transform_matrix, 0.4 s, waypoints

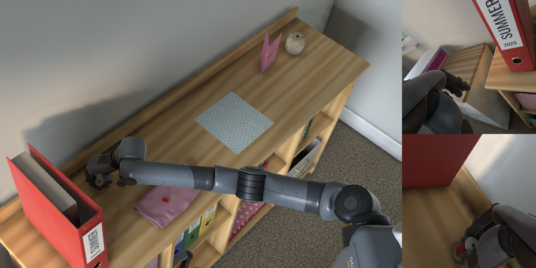R 761 -461 31, -1 0 -100, 96 -27 -1, 11, tips 17 33 124, 25 61 125, 6 61 125, -13 40 66. L 617 -12 174, 0 0 -100, -100 0 0, 96, tips 17 13 122, 29 -106 123, 6 -107 125, -18 -107 121. Camera 605 434 1421, -9 -62 -78, -99 3 10
right matrix: 0.265 0.964 -0.009 0.761 0.964 -0.265 0.000 -0.461 -0.002 -0.009 -1.000 0.031; gripper: 0.011; thumb: 0.017 0.033 0.124; index: 0.025 0.061 0.125; middle: 0.006 0.061 0.125; ring: -0.013 0.040 0.066
left matrix: 0.001 -1.000 0.000 0.617 -1.000 -0.001 0.000 -0.012 0.000 0.000 -1.000 0.174; gripper: 0.096; thumb: 0.017 0.013 0.122; index: 0.029 -0.106 0.123; middle: 0.006 -0.107 0.125; ring: -0.018 -0.107 0.121

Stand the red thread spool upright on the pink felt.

right matrix: 0.266 0.964 -0.009 0.761 0.964 -0.266 0.000 -0.461 -0.002 -0.009 -1.000 0.044; gripper: 0.000; thumb: 0.017 0.039 0.122; index: 0.025 0.056 0.124; middle: 0.006 0.059 0.124; ring: -0.013 0.040 0.061
